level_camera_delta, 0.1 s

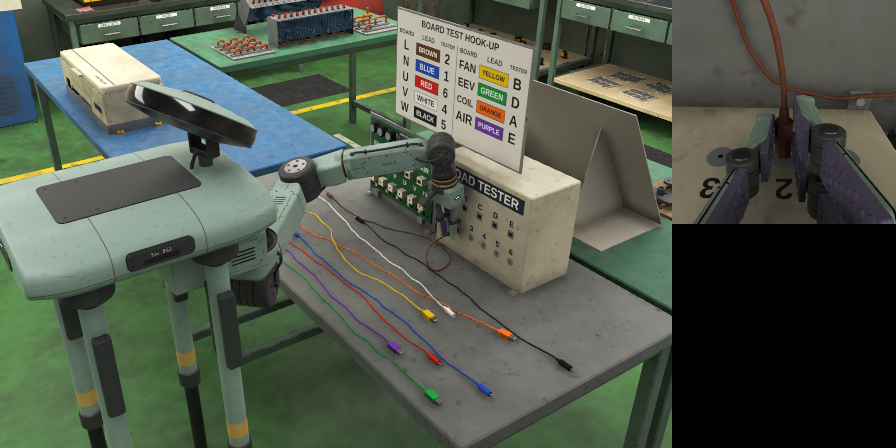R 286 960 1682, 16 98 11, -55 0 83, 12. Base. Camera 1900, -1 49 87, 100 2 0

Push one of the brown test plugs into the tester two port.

R507500505502500498489 B500500500
